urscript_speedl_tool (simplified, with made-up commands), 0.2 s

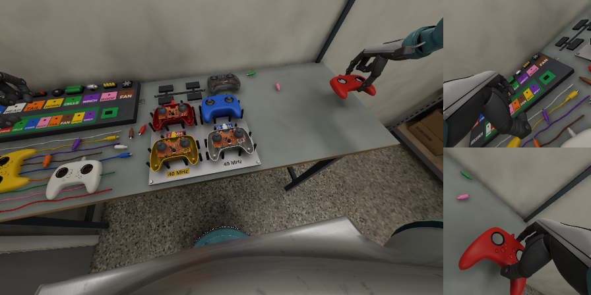R 448 314 448, 0 100 0, -9 0 100, 41, tips 15 8 124, 16 83 125, 6 43 65. L -458 258 247, 0 100 0, 19 0 -98, 28, tips 16 -17 107, 16 -77 108, 6 -43 74. Base. Camera 400, 0 86 51, 100 0 0

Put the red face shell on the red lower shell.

right: speedl(in_tool([0.194, -0.018, -0.060, -0.01, 0.00, -0.05]), a=5)
right: rq_move(186)
right: set_thumb([0.000, 0.000, 0.000])
right: set_index([0.000, 0.000, 0.000])
right: set_middle([0.000, 0.000, 0.000])
left: speedl(in_tool([0.000, 0.000, 0.000, 0.00, 0.00, 0.00]), a=5)
left: rq_move(180)
left: set_thumb([0.000, 0.000, 0.000])
left: set_index([0.000, 0.000, 0.000])
left: set_middle([0.000, 0.000, 0.000])
set_base([0.000, 0.000, 0.00])
